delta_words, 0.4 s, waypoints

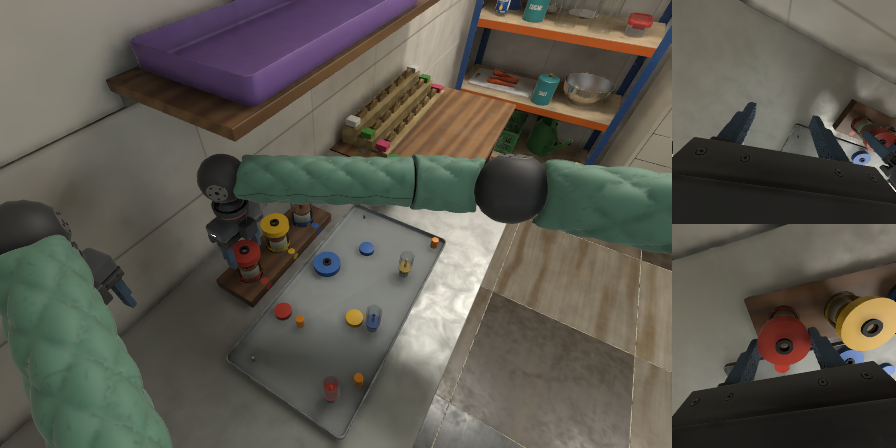R -209 617 498, -1 100 -1, 53 1 85, 66. L -369 519 275, -1 100 1, 38 0 93, 75. Base. Camera 725, -1 73 69, 100 1 0

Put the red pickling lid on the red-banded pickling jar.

R left 1 down 3 away 1 tipright 1 close 5 L left 1 down 1 away 1 tipnear 1 open 1 B500500500
